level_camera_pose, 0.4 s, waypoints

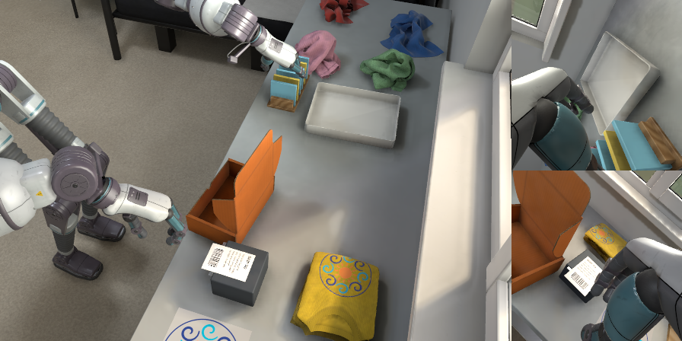R -221 891 597, 0 100 0, 100 0 -4, 44, tips 21 26 153, 30 90 154, 5 91 154. L 93 944 1258, 17 87 47, -94 0 33, 72, tips 21 5 153, 22 -121 154, 8 -54 93. Base. Camera 1830, 0 75 66, 100 0 0
R445723399500600500600500496044t500500500i500500500m500500500 L523736565517587547406500533072t500500500i500500500m500500500 B500500500

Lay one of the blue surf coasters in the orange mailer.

L523752565516587547405500532072
